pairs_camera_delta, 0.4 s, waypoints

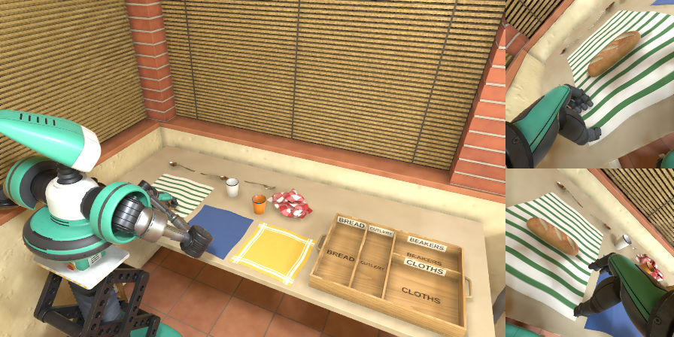R -414 196 1604, 1 84 54, 47 -48 74, 86, tips 15 -3 125, 21 96 127, 4 100 126, -12 100 122, -28 100 104. L -651 197 1722, 2 85 53, -45 48 -75, 46, tips 15 -17 124, 21 -77 125, 4 -78 125, -13 -78 122, -28 -80 109. Base. Camera 1915, -1 -84 -54

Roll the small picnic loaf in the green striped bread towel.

R: position x=-4 y=+22 z=+6 rotation rx=+0.1 ry=-0.1 rz=+0.1 grip=-11 thumb thumb_x=+0 thumb_y=+6 thumb_z=+0 index index_x=+0 index_y=-4 index_z=-2 middle middle_x=+0 middle_y=-10 middle_z=+0 ring ring_x=+0 ring_y=-9 ring_z=+0 little little_x=+1 little_y=-9 little_z=+4 | L: position x=+1 y=+3 z=+2 rotation rx=+0.1 ry=+0.0 rz=+0.0 grip=+1 thumb thumb_x=+0 thumb_y=+0 thumb_z=+0 index index_x=+0 index_y=+1 index_z=+0 middle middle_x=+0 middle_y=+0 middle_z=+0 ring ring_x=+0 ring_y=+0 ring_z=+0 little little_x=+0 little_y=+0 little_z=+0 | base forward=+0 left=+0 turn_left=+0.0
